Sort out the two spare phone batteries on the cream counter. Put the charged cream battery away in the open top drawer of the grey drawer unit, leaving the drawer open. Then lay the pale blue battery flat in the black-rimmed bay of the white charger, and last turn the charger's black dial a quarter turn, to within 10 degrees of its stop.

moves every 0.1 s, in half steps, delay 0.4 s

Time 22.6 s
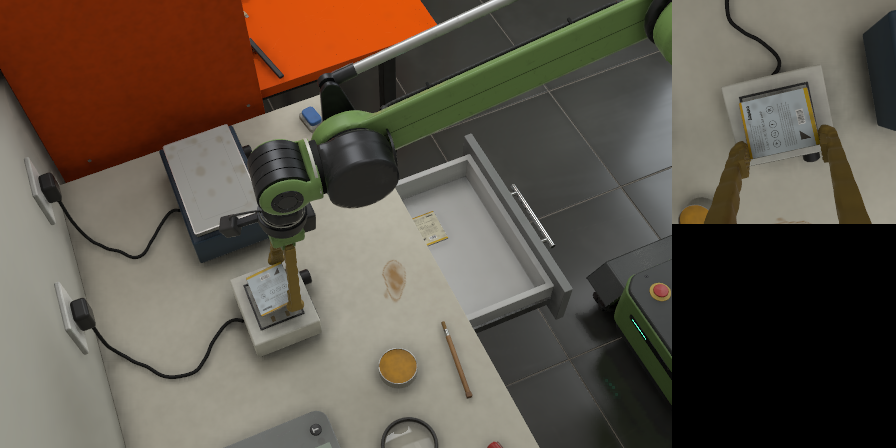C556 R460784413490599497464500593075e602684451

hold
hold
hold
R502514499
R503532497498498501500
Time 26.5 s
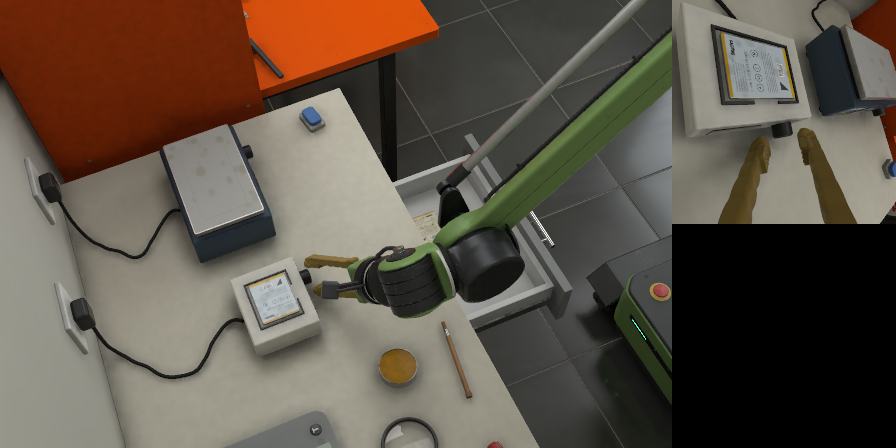C556 R470795422445569547473432568031e614670436

R492508507
R495506504
R499500503
R499500503
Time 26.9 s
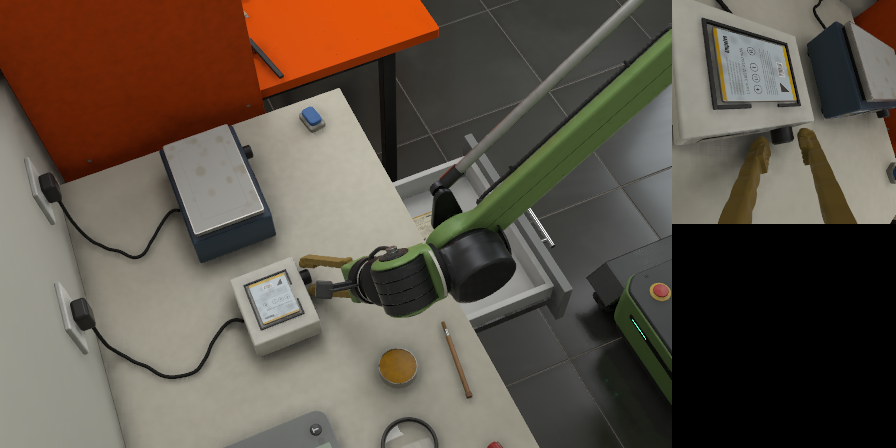C556 R468798424445569547473432568031e612673437

R499500503500500500487
hold
hold
hold
hold
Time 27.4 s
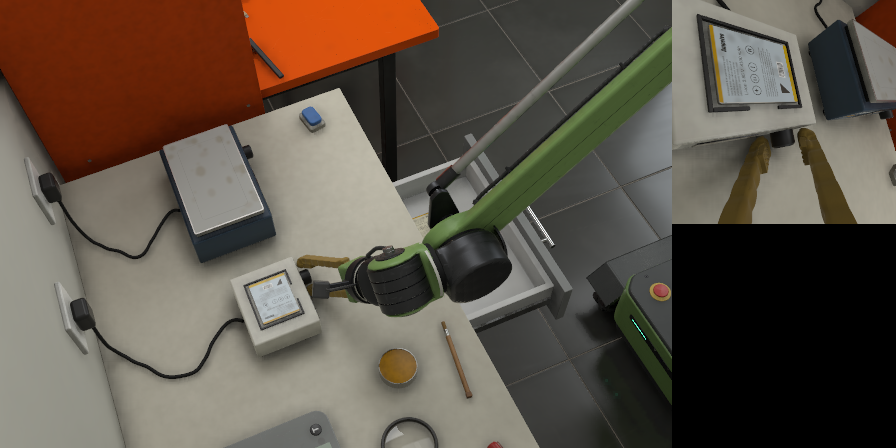C556 R467799425445569547473432568031e611675437

hold
R503496501500500500493
R503496501500500500504
hold
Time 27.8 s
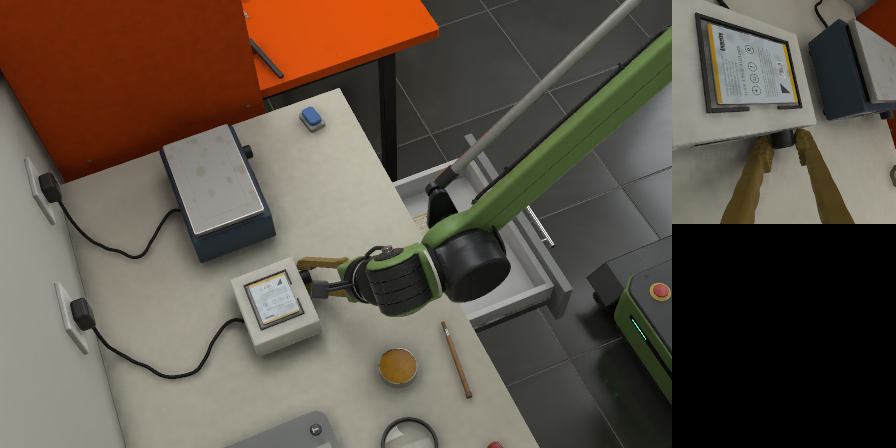C556 R467799425445569547473432568023e611675437

hold
hold
hold
R502498499488500496500
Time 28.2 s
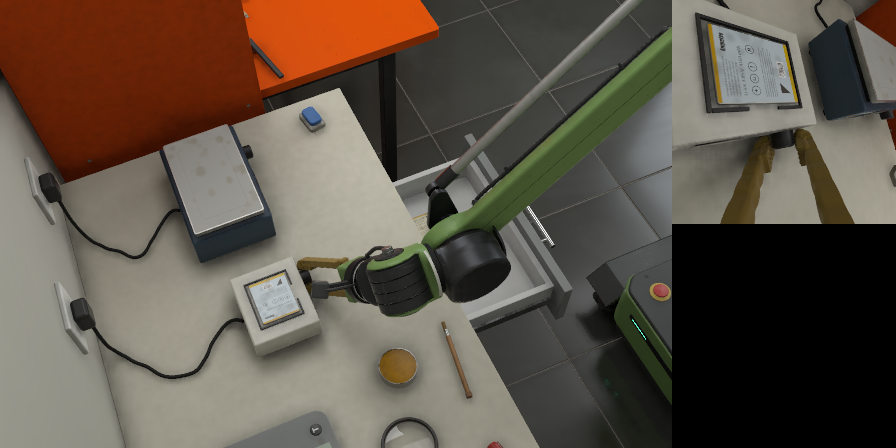C556 R467799425445569547473432568023e611675437

R502498499475500490500
R502498499465500486500
R502498499458500484500
R501498497451502482500
R501498497447502479500
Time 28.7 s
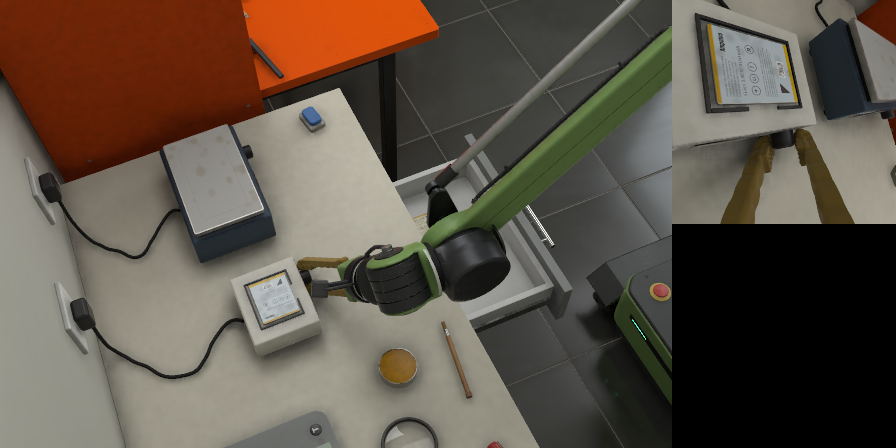C556 R467799425446571545472434570023e611674438

R501498497442500477500
R502498499438500476500
R502498499435500475500
R500496500437500475500
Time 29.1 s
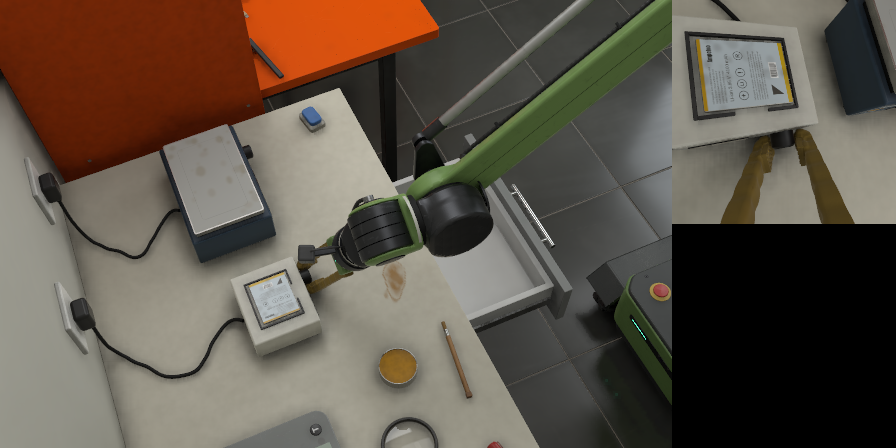C556 R467800424455587521466462586023e611668447

R500494500440500476500
R502494499442502477500
R502494499447502479500
R501494502452500482500
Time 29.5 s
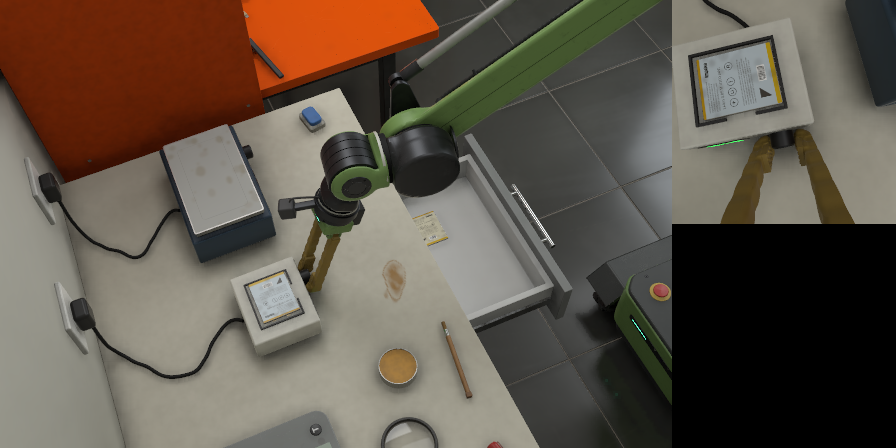C556 R467800424471594481463508593023e608668460

R502494499459500483500
R503496501467500487500
R503496501480500493500
hold
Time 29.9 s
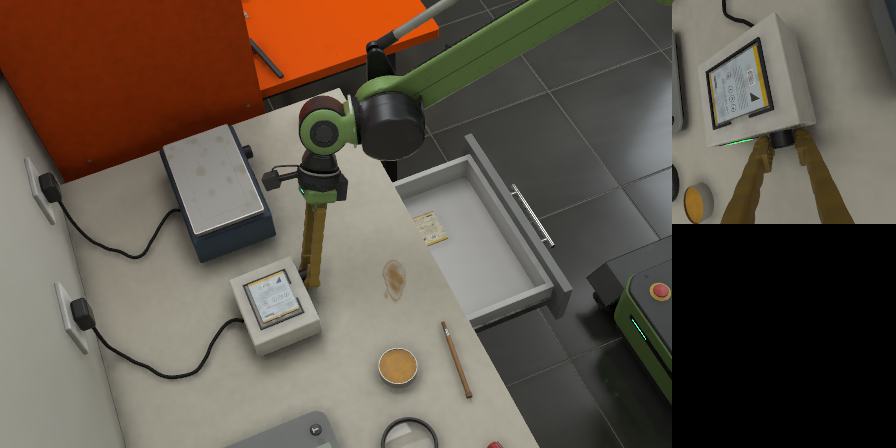C556 R467800423485581444469550581023e602678471

hold
hold
hold
hold
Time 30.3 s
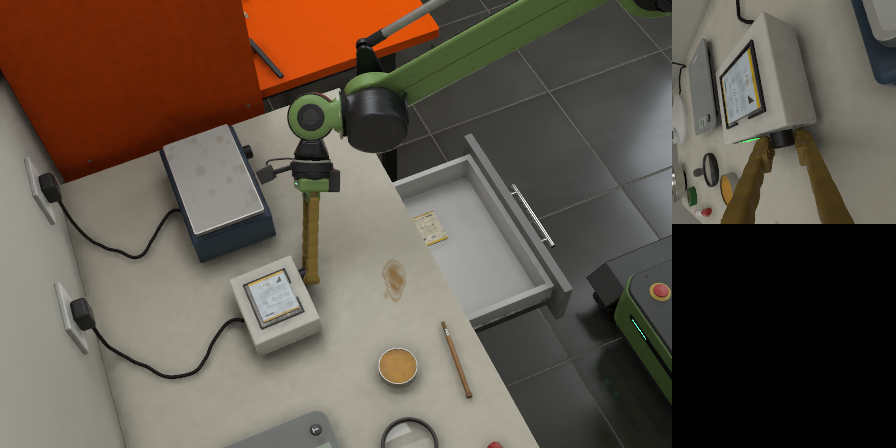C556 R467800423492567426474570566022e597688477

R502498499
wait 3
R502496499492500497500
R502496499487500494500
R501496502485500495500
R501496502485500495500
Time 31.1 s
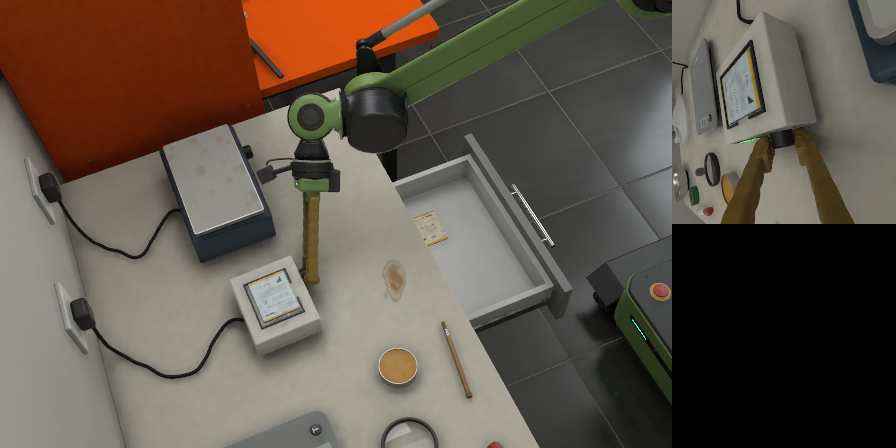C556 R468800423492567426474570566022e597688477

hold
hold
hold
R501498502500500500510
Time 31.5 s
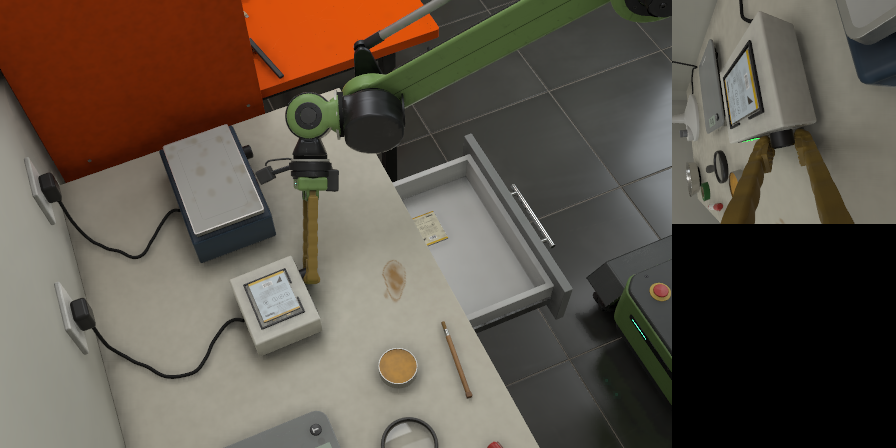C556 R468800423494562422476575561022e596691478

hold
hold
R501498502
hold
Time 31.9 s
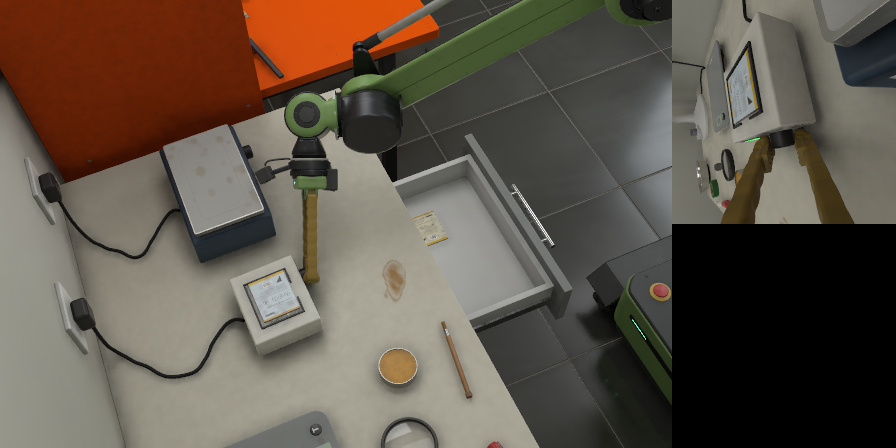C556 R468799423495559419477578558022e595693479

hold
R500498513
R503490525
R508476538507500502509
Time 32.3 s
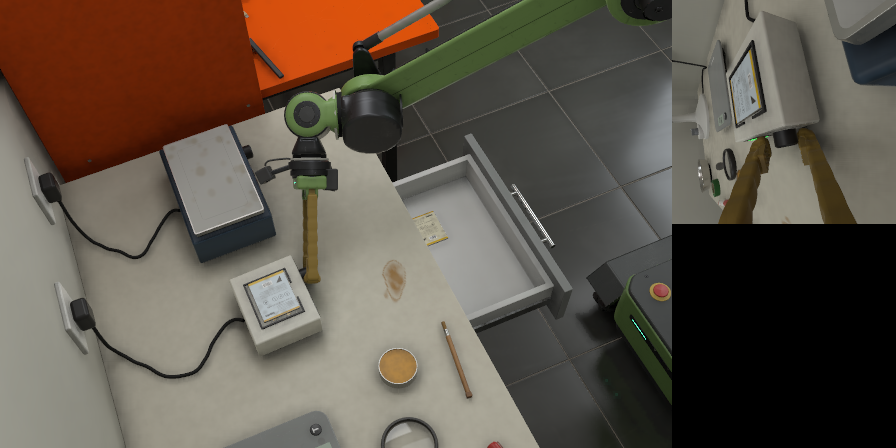C556 R468799422495558419477579558031e595693479

R516462541517500506500
R522458535530500510519
R524462525538498511500
R525464516544498513518
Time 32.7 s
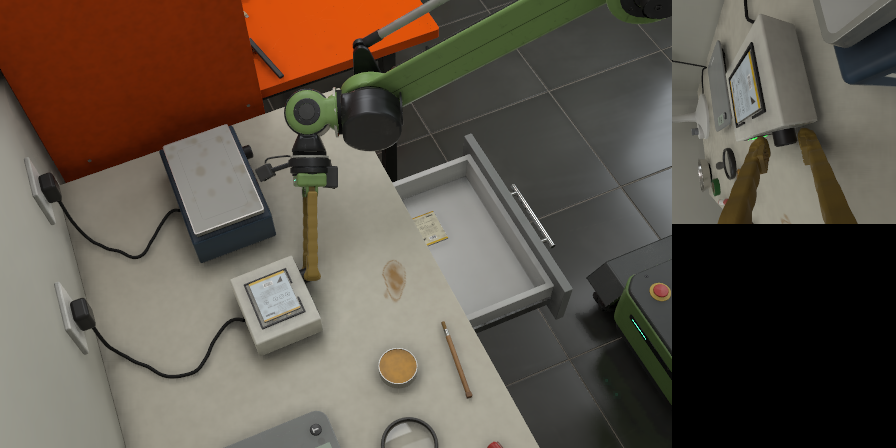C556 R468798424495558419478578558032e596692480

R525464514546498515500
R525464514548498514521
R522468513548498514500
R524466512546498515517
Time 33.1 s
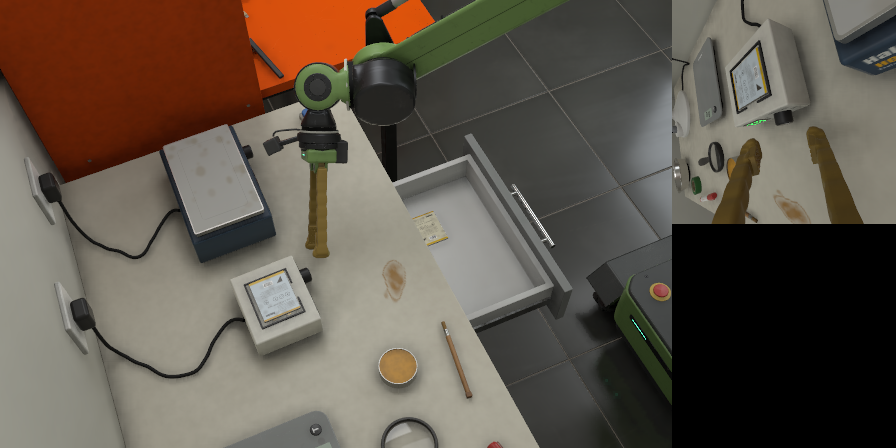C556 R472791432492572431473565571052e602676479

R525464514546498515500
R522468513543498512515
R517474511534500511500
R511482507522500507500
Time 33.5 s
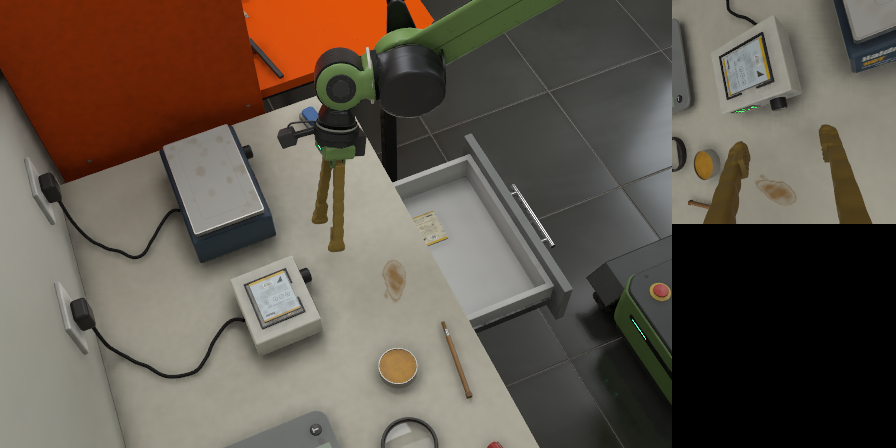C556 R476785434486588455467539586077e613659472

hold
hold
hold
hold
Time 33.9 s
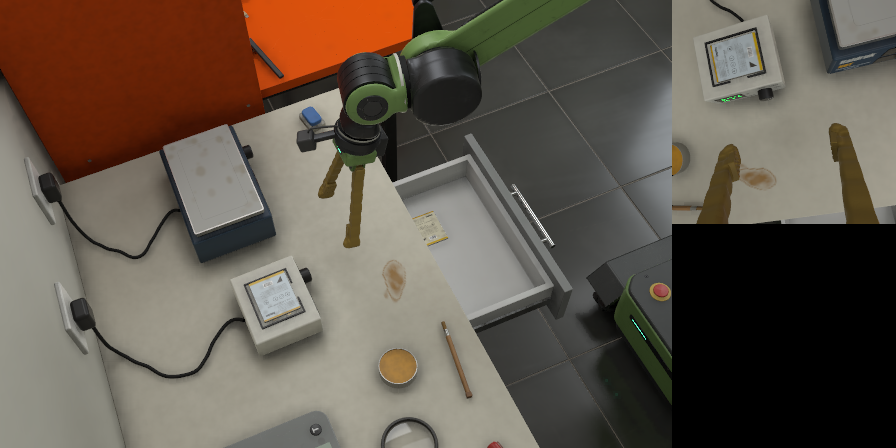C556 R481778437478596484464507593096e622648466

R491514488503500503485
R479530478505500507467
R471542468505498509500
R472540470504498509460
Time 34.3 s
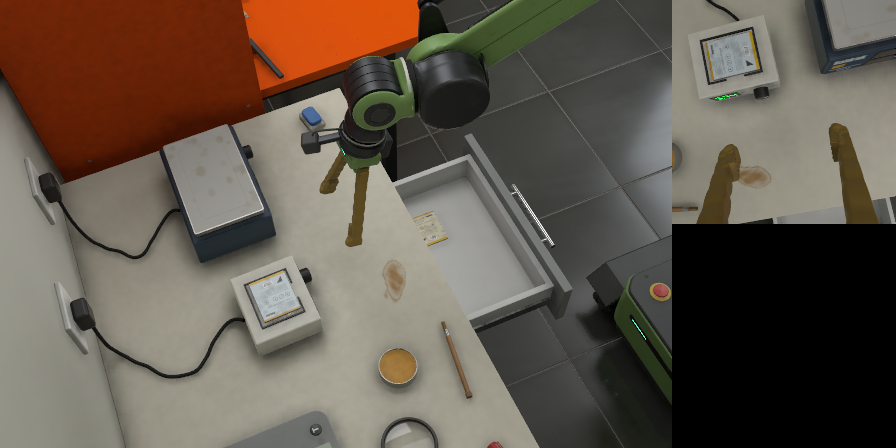C556 R482777438476597490464500593096e623647465

R473540468504498509460
R472540470504498509460
R473538474504500509460
R478532476505500507466
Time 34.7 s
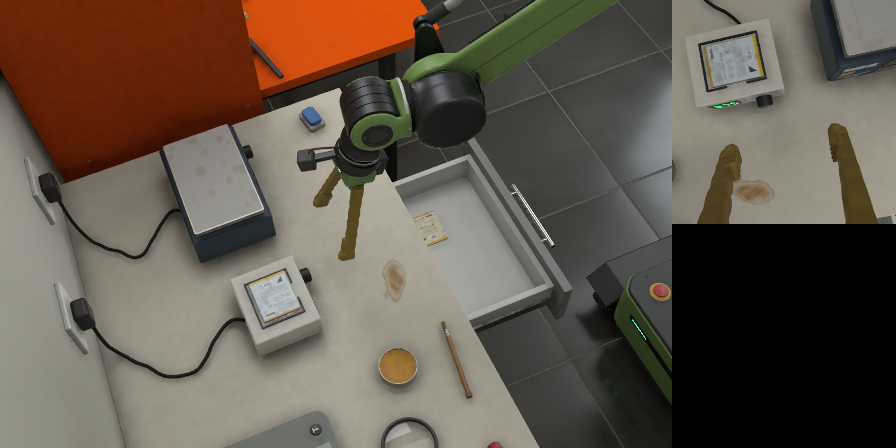C556 R478782434472596493463496593091e619652462

R488516485
hold
hold
hold
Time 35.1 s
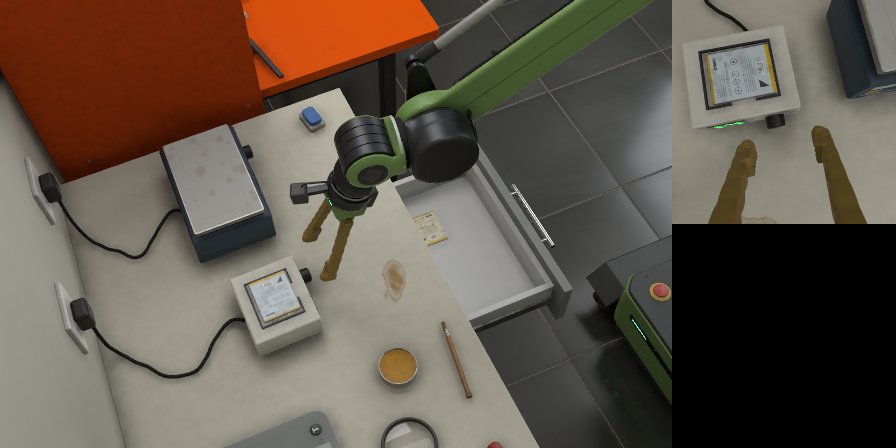C556 R471792427466594495463491592057e614660457

R496508500
R491518499
R491522499
R494516500
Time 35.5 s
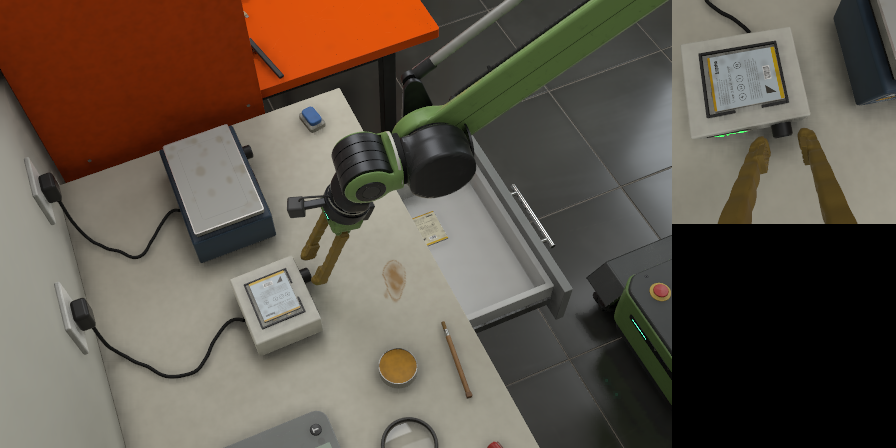C556 R470794425465594497463489592032e613662456

R496510500
R496506500
R500502500
hold
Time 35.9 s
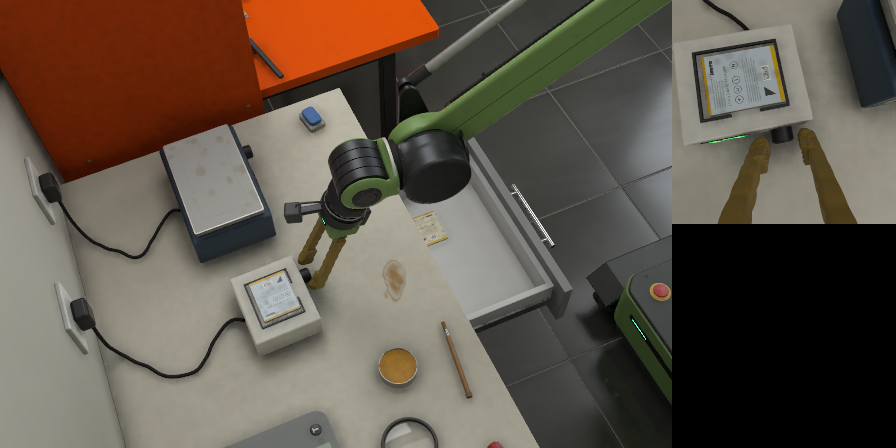C556 R468798425465594496463490592032e611665456

R501498502499500503487
hold
R503496501500500500500
hold
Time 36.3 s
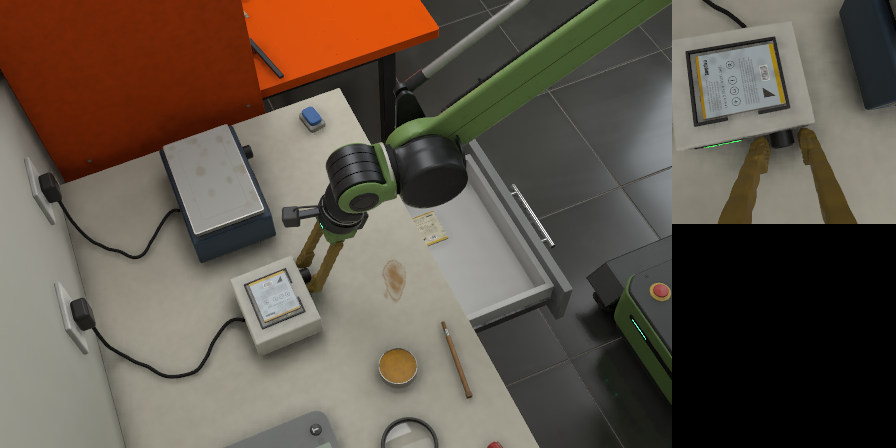C556 R467800425465594496463490592032e610667455

hold
hold
R500496500500500500493
hold
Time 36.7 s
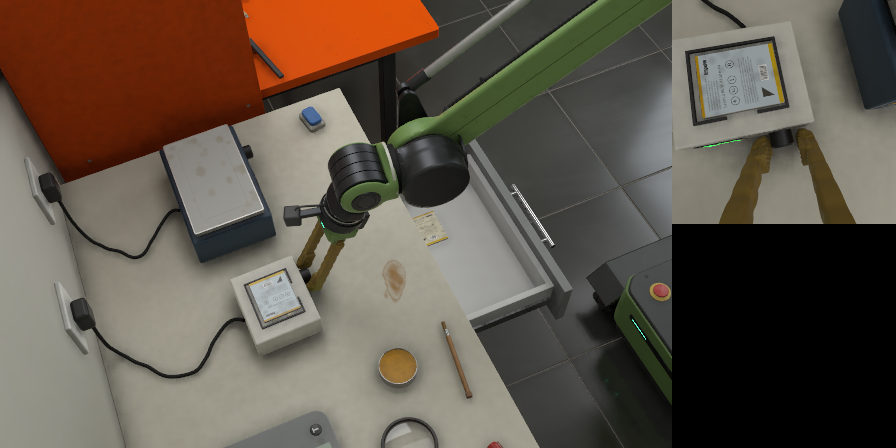C556 R467800425464593496463490592028e610667455

hold
R502496499492500497504
R502496499483500494500
R500498500475500490500
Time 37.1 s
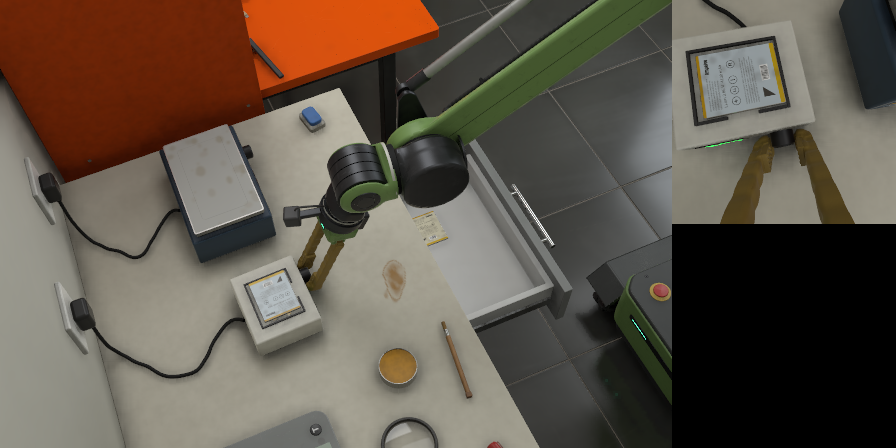C556 R467800425465593496463490592023e610667455

R502496499475500490500
R502496499477500490500
R502496499482502492500
R501496502490502495500
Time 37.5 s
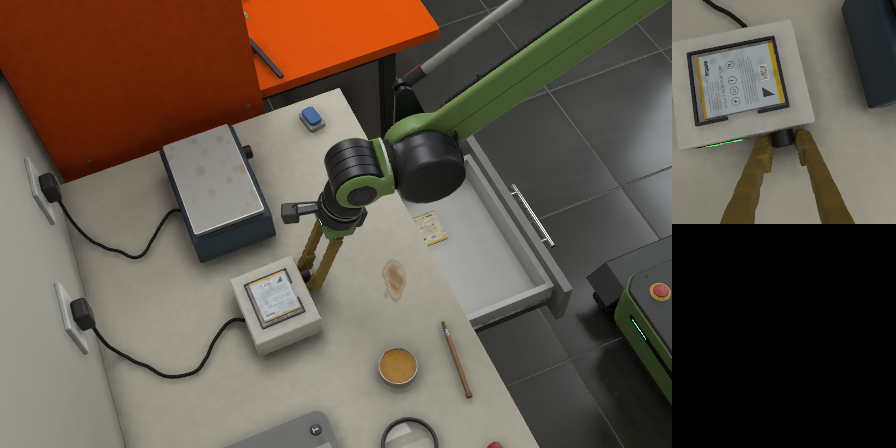C556 R467800425466594493462494592023e610667457

R501498502
hold
hold
R501496502500500500511
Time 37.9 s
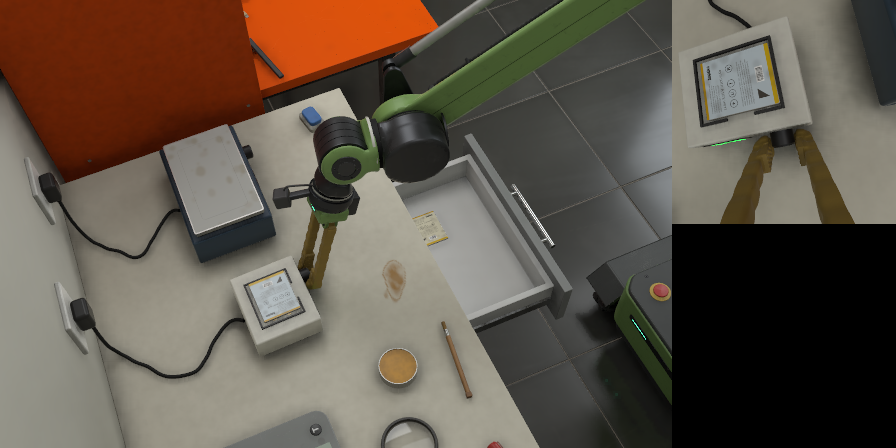C556 R467800424474593475462514592023e607669462

hold
hold
hold
hold
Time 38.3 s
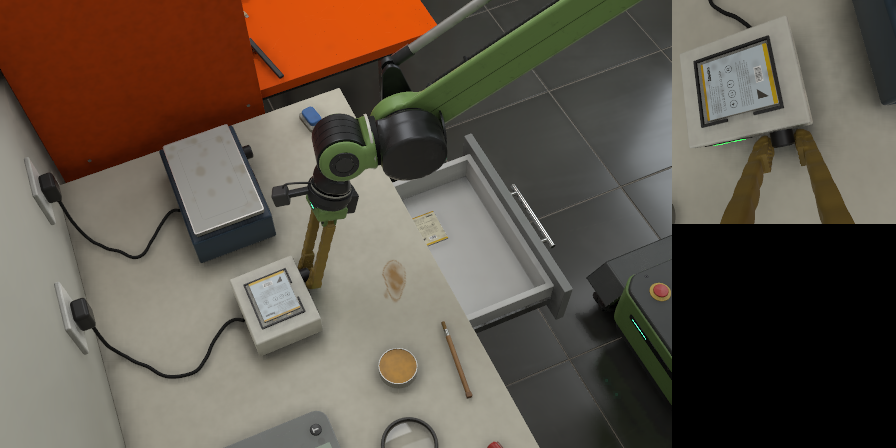C556 R467800424474593474462515591023e607669462

hold
hold
hold
R508482505
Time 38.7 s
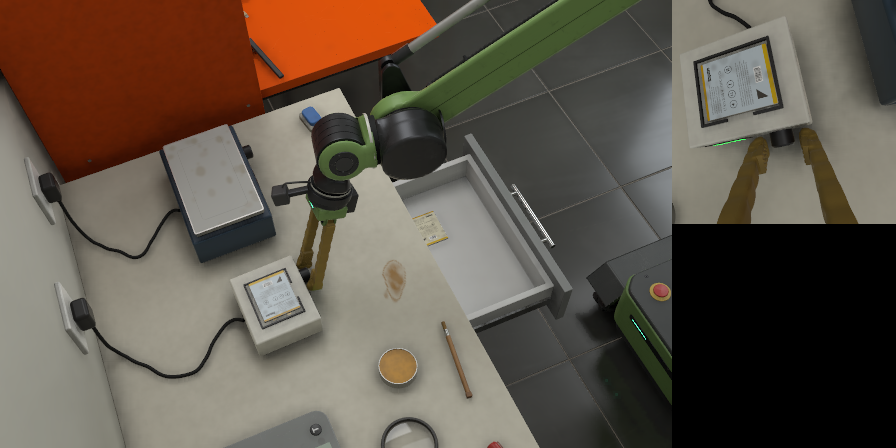C556 R467800425474593474462516591035e607669462

R515464511500500500512
R524446523503500501500
R532438533508500499540
R544430543516500498539
R549428550521500499540
R542438544519500499540
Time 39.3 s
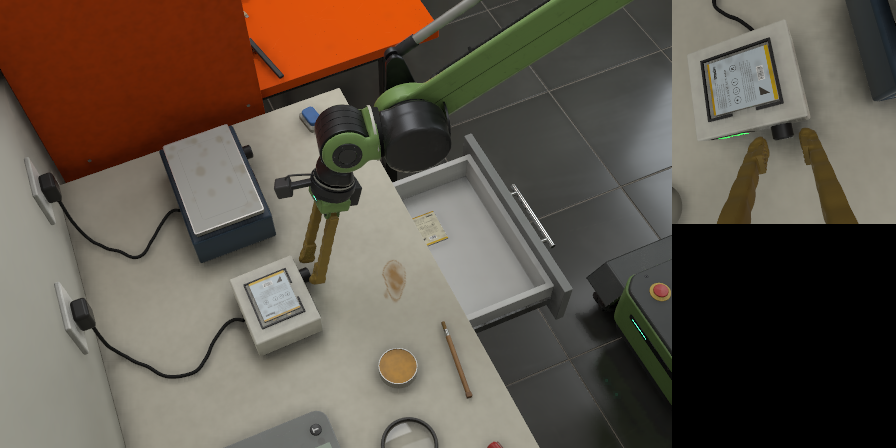C556 R469796426474593474462515591035e609666463

R532454535516500498500
R518476519
hold
R501498502
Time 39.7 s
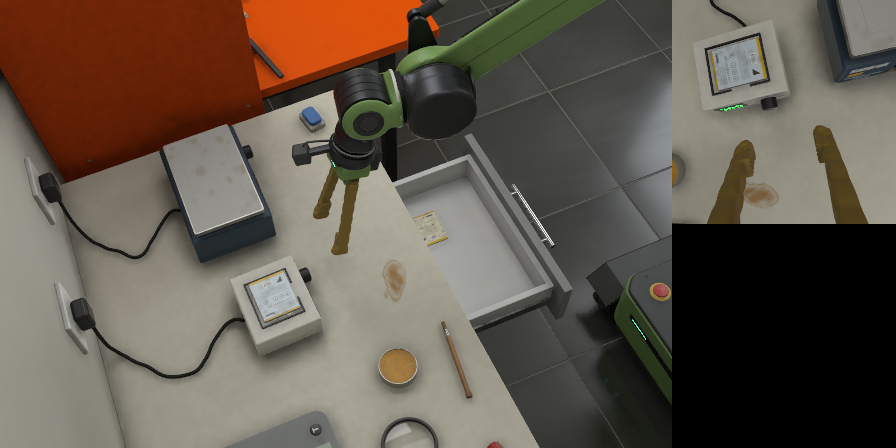C556 R479781435475596485462505593069e618653465

hold
hold
hold
hold
